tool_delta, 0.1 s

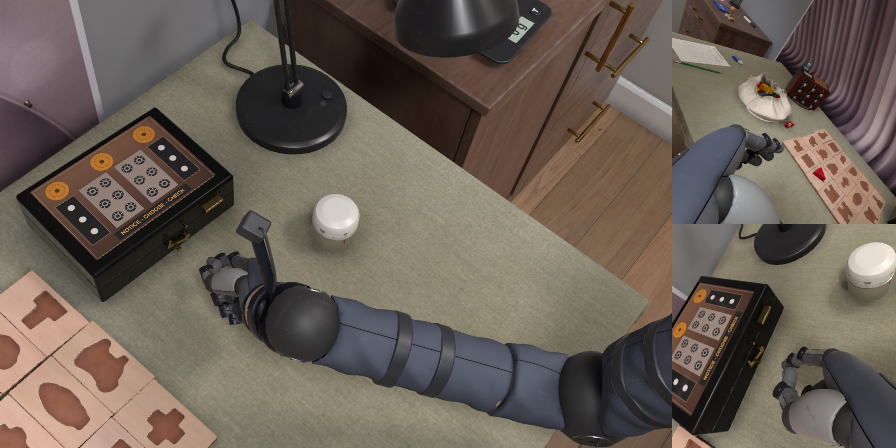R -95 839 438, -83 55 8, 40 50 77, 0, tips 33 78 95, 29 110 121, 6 40 64, -10 37 59, -22 37 54. L 72 679 -95, -38 36 85, 89 -11 44, 96, tips 15 12 123, 21 -106 124, 4 -106 125, -13 -107 122, -28 -104 102. Camera 918, 8 84 54, 100 -9 0

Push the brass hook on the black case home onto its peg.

R498499513496501505500t500500500i500500500m500500500r500500500l500500501 L500500500500500500500
